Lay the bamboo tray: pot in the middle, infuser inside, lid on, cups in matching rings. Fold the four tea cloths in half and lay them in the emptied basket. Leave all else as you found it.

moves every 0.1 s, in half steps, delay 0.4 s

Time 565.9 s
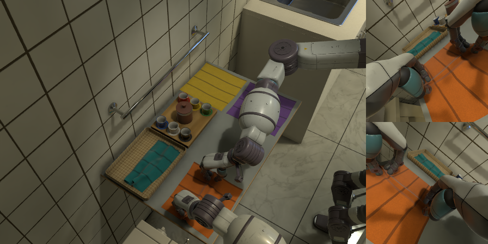C551 R521817429500600500408500539012t522543653i530575654m506576654e594740523 L495816391500600501571501430012t521457652i530426654m506424654e604766307

Rt500492501i499507501m500501500 L498506500t500506501i501491501m500496501
R498506500 Li500492501
Rt500492501i500508501m500502500 Lt500507500i500491500m499494500
Rt500493501i500508501 Li500493500
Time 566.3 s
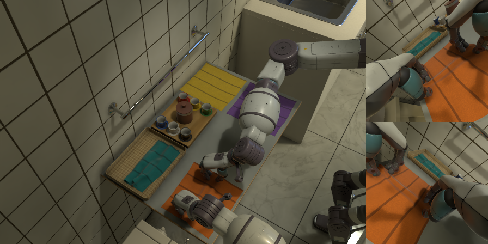C551 R521817429500600500408500539020t521538653i530578654m506580654e594740523 L494815391500600500571500430023t521465653i530422654m506420654e604766307

Rt500492501i500509501m500503500 L498504500t501506500i500494500m499495500
R500504502t500492501 Lt501505500i500495501m500495500
Rt501491500i500508500m500503500 Lt501506500i499494501m500494500
R500506500
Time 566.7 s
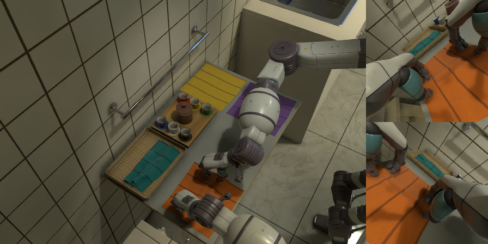C551 R521817429500600500408500539026t521534653i529581654m506581654e594740522 L494815391500600500571500430032t521468653i530415654m506417654e604766307

R498506500t500495500i501505500m500503500 L498506500t500502500i499493501m501494501
Lt499498500
Rt500501500i500502500m500500501 L498504500t499497500i500499500m501499500
Rt500506499i500497500m500498500 Lt500493499i500504499m500502499
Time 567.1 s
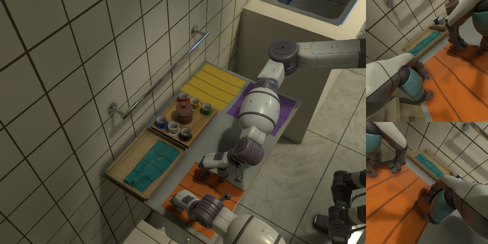C551 R521817429500600500408500539037t522528653i529588655m506584654e594740523 L494815391500600500571500430042t522474653i530412655m505411654e604766307

Rt500510498i500495499m500496499 Lt501491499i500507499m500505499
R500506500t500511498i500494499 Lt501491499i500507499
Rt500507499 L500506500m500503500
Rt500502500i500496500 Lt500498499m500502500
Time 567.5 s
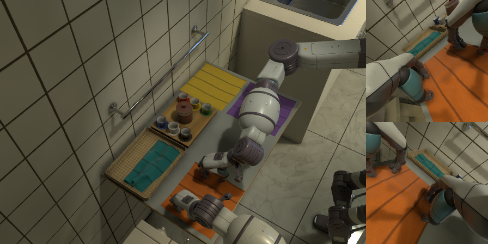C551 R521817429500600500408500539039t522528653i530589654m506585654e594740522 L494815391500600500571501430043t521473653i529411655m506408654e604766307

Rt500492502i500500501m500504501 Lt499501500
Lt499503501i500503500
Rm500504501 Lt499504501i500502500m500500501
hold
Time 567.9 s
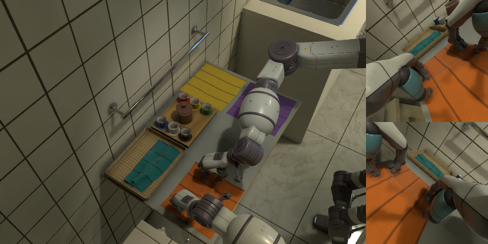C551 R521817429500600500408500539025t522538651i530586654m506582653e594740523 L494816392499600501571501430030t522464652i529415654m506413654e604766307

hold
R500502500 L502500498
R500496500t500499500 L502494498t500502500i500501500
R500488500 L500488500t500503500i500498500
R500480500 L498482500i500496501m500499500
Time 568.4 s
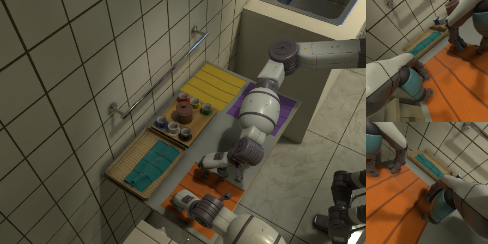C551 R521817429500600500408500539035t522531653i530587655m506586654e594740523 L494816392499600501571501430032t522467653i529415654m506414654e604766307

R500480500 L500480500
R500486500t500501500i500498500m500498500 L500484500t500499500i500501500m500502500
R502494498t500502500m500499500 L500492500t500498500i500503499m500502500
R504498497t500506499i500496499m500498499 L502498498t501494499i500505498m500503499
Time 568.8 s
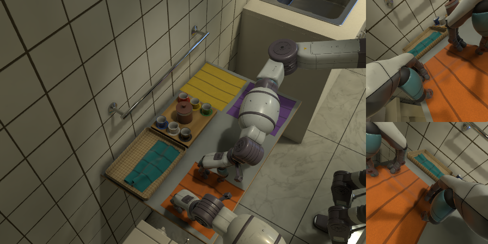C551 R521816429500600500408500539035t522530653i530586655m506586654e593739523 L494814391500600500571500430034t521469653i529416654m506414655e604765307

R505500495t500502500i500497500m500498500 Lt500498500i500503500m500502500
R508500497i500499500m500499500 L504500497t500497501i500503501m500505500
R508502497500500498500t500502500i500498500m500499500
R506502497t500501500i500498500m500498500 L502502498t500497500i500505500m500505500
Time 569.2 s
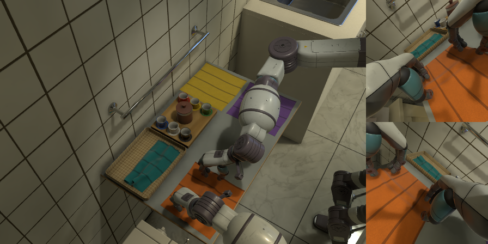C551 R521813429500600500408500539033t522531653i530585655m506585654e593738523 L494811392500600500571500430035t521470653i529415655m506414655e604764307

R505500495t500504500i500495500m500496500 L502502498498502498500t500495500m500504500
R505500495m500496500 L504502497t500497499m500501500
R504504497t500503500m500496500 L502502500500500500500t500494499i500504499m500501499
R502508500t500499500m500501500 L500506500t499499500i501501500m500501500
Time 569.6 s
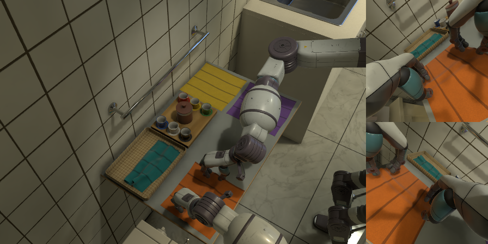C551 R523813428501600500408501539029t522534653i530582655m506583654e593738523 L495811391500600500571500430027t522466653i529418655m506419654e604764306

R500510500t500503499i500497499m500499500 L500510500t500499500i500501500
R500512500t499500500i500499500 L500512500t500496499i500502499m500502500
R500512500t500499500m500501500 L500512500t500501500i500499500m499500500
R500510500t500502500i500498500m500499500 L500510500
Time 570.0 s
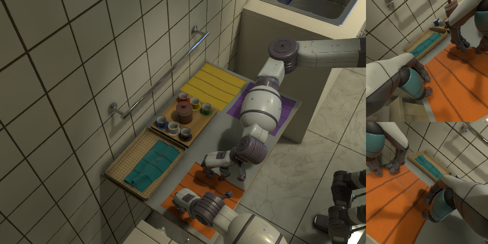C551 R524813427501600500408501539021t522537653i530578655m506579654e593738523 L495811391500600499571499429019t522462653i529423654m506422654e604763306

R498508500t501507499i500495499m500498500 L502510500t500502501m500499500
R500506500t501510498i500494498m500497499
R500504500t500498501i500503501m500500501 L500504500
Rt499496501i500505501m500500501
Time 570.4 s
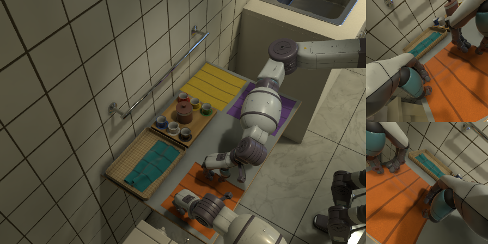C551 R524815427501600500408501539019t521538653i530576654m506579654e593739522 L495814391500600500571500429014t522459652i530425654m506423654e604764306

hold
hold
hold
R500502500 L500504500
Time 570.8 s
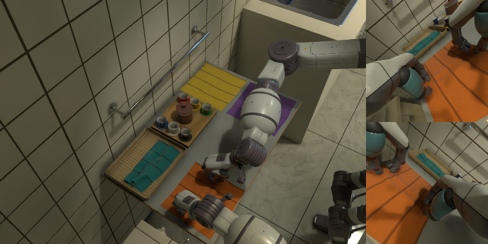C551 R524817427501600500408501539010t522544652i530572653m506577654e593740522 L495815391500600500571500429018t522461653i530423654m506422654e605765306

R500506500 L500506500
R500506500 L500508500
R500508500 L500506500
L500508500
R502506500
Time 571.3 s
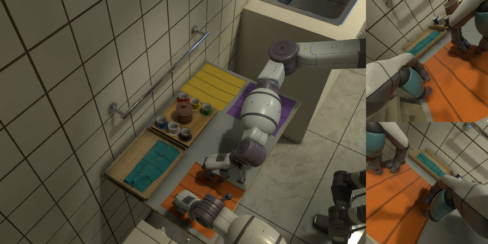C551 R524817427501600500408501539017t521539653i530577654m506577655e593740522 L495815391500600500571500429018t522461653i530423654m506422654e605765306

Rm499500500 Lt500501500m500500501
Li500499501
R500508500
hold
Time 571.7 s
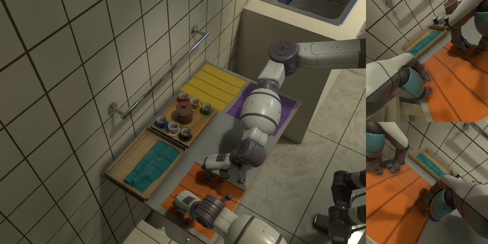C551 R524817427501600500408501539017t521539653i530576654m506577654e593740522 L495816391500600500571500429018t522461653i530423654m506423654e605765306

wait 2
Rt500499501i500501501 L500508498500500500500
Rm501500501 Lm499499500
R502508500500500500500 L500508498500500500500i500498500
R500508500m501501500 L500508500
R500508500 Lt500499500
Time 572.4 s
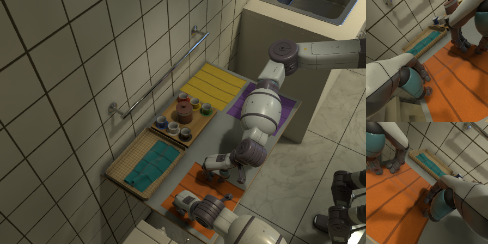C551 R524817427501600500408501539017t521539653i530577654m505577654e593740522 L495815391500600500571500429018t522462653i530424655m506423655e605765306

hold
Rt499498500i501501500 Li500498501
Lm501500501
Ri501502500m499500500
Rt499497500
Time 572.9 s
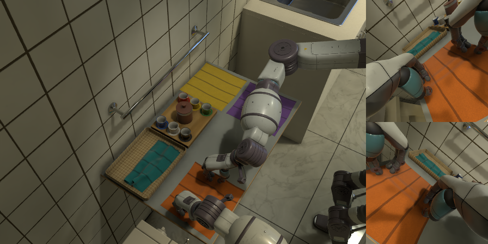C551 R524817427500600499408500539017t522540653i530577655m506577654e593740522 L495815391499600500571501429018t521461653i530423655m505422654e605765306

Rt499500500i500499500m500499500 Li500501500m500501500
R498506500t500503499i499497499 Lt500496499i500503499m500502499
Rt500507499i499495499m500498500 L498508500t500492498i500506498m500503499
R498508500t501512497i499493498m500497499 L498506502t501488496i500508497m500505498
Rt501512497i500494498 L496506503t501487497i500507498
R498506500i500495498m500497499 L496506503t501492498i500504499
R498506500i500497499
R498506500t500503499 L498506500i500501500m500501500
R498506502i500498500m500498500 Lt500497499m500502500
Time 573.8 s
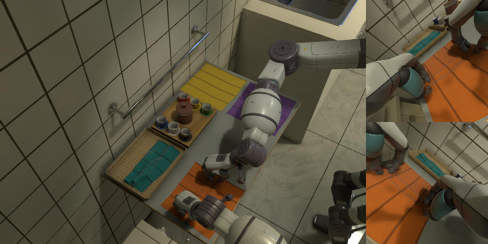C551 R523817428500600500408500539009t522544652i529572654m506576654e593740522 L495816391499600500571500429008t522456652i530428653m506425654e605765306

R498506502t500503499 L498506500i500502500
Rt500503499
R498508500i500498500m500498500 L498508500
R500508500t500502500 Lt500497499m500501500
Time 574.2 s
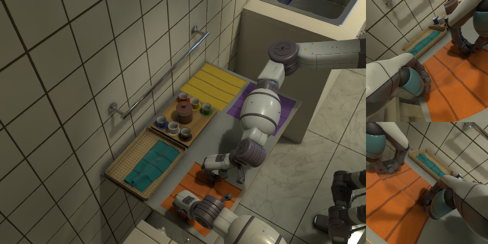C551 R523817428500600500408500539000t523551650i529569652m506574653e593740522 L495816391499600500571501429000t523449650i530432652m506428653e605766307

Lt500496499i500501500m500501500
Rt500503499i500497499
Rt500504499m500498500
Lm500502500
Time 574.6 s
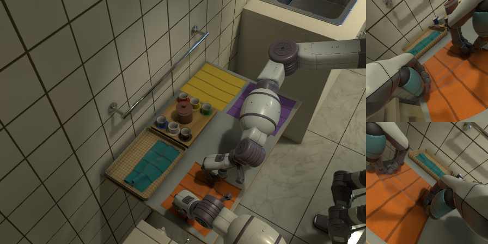C551 R522818428500600500408500539000t523552650i530568653m506572653e593740522 L495816391499600500571501429000t522449650i530434652m506429653e605766307

Li500502500
Ri500496499
L500506500t500495499
R502502500 L500502500
R502494500 L502494498i500502499m500502500
R504484497t500504499m500498500 L502484498t500494498i500503499
R505474495t500503499 L506474497t500495499
R511472490t500500501i500499499m501500500 L511472494502500500500t500499500i500501500m500499500
R518478487t500493502i500504501m500504501 L517478489t500507502i500496501m500496501
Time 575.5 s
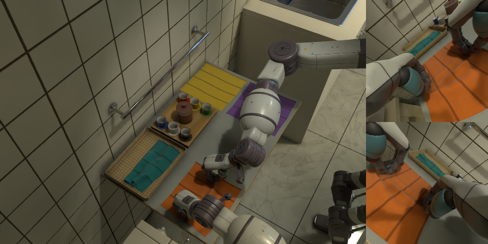C551 R523817428500600500408500539000t523553650i530567653m506571653e593740522 L495816391499600500571501429000t522449651i530434653m506431653e605766307

R524488482t499489502i500506501m500505501 L520488485t500510502i500493501m500494501
R523494478 L522492483i500495501m500496501
R523496478502498498500t500492501i500506501m500504501e498508488 L524494482t500508501i500494501m500495501
R525496478t500497501i500503501e504528489 L524494482t500503500i500497500m500498500
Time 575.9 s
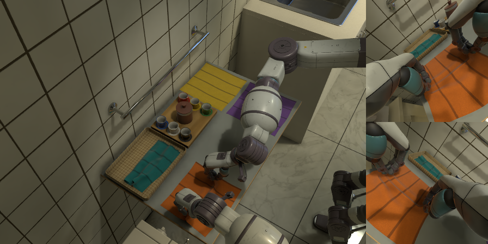C551 R524812426500600499408501539000t522552651i530568653m506569653e593737522 L496811391499600501571501429000t522448651i530433653m506432653e605763305

R527498478t500496500i500505500m500504500e509544491 L524496482t500505500i500495500m500495500
R525498480t500498500i500502500m500502500e511544490 L522498483t500502500i500498500m500498500
R523504480t500495500i500505500m500504500e507530491 L522504485t500505500i500496500m500495500
R520506483t500498500i500501500m500501500e502514490 L520506485t500502500i500498500m500498500
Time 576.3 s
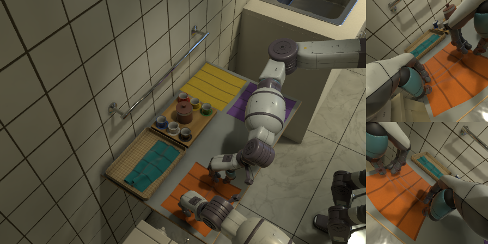C551 R529810422501600500408501538013t521541653i530575654m506575655e592737521 L501809387499600501571501429013t522459653i530426655m506425654e609759300

R516510487t500495500i500504500m500504500 L517510489t500505500i500495500m500495500
R513508490t500498500i500501500m500502500 L511506492t500502500i500498500m500498500
R509506493500498500500t500495500i500505500m500505500 L507506495t500505500i500495500m500495500
R505504495i500504500m500504500 L504502497t500504500
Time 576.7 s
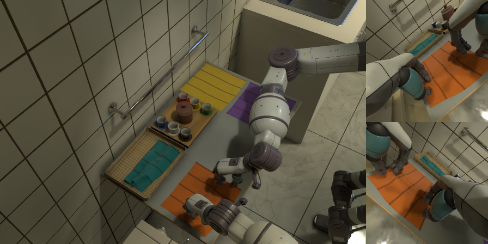C551 R535810418501600500407501538021t521537653i530579655m506579655e594745519 L506809383499600501571501429021t521463653i530422654m506421654e613754295

R502502500500500500500
L502502500
R500500500
hold
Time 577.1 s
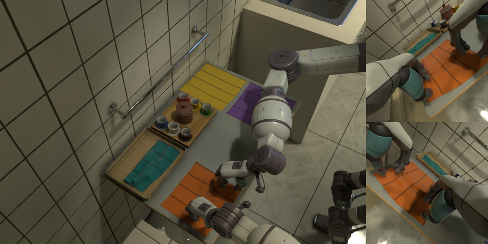C551 R537812416501600500407501537029t521533653i530583655m506583655e594747517 L508810382499600501571501429029t521467653i530417654m506417654e615751293

hold
R500504500 L500502500
R500506500 L500506500
R502510498 L500510500
R500512498 L502512500
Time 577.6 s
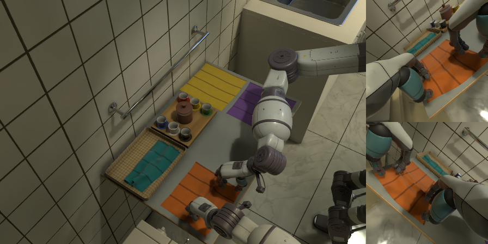C551 R537812416501600500407501538033t521531653i530585655m506585655e594747517 L509810382500600501571501429033t521469653i530415654m506415654e615751292

R500512498 L502512500
R500510498 L502512500
R500510498500500502500 L502510500
R500508500 L502506500
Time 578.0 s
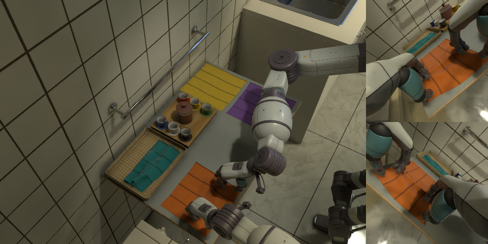C551 R538813416501600500407501537033t521531653i530585655m506585655e594747517 L509812382500600501571501429033t521469653i530415654m506415654e616751293

L500504500498498500500
R500502500
L500502502500500500500
hold
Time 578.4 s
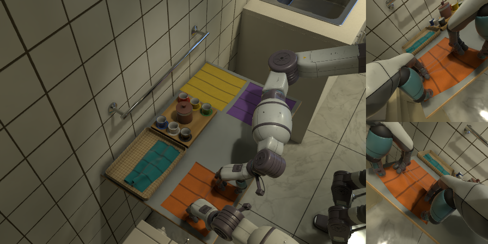C551 R538816415500600500407500537033t521531653i530585655m506585655e595748516 L509814382500600501571501429033t521469653i530415654m506415654e616752293

L500500500
hold
R500502500 L500500500
R500506500 L500506500
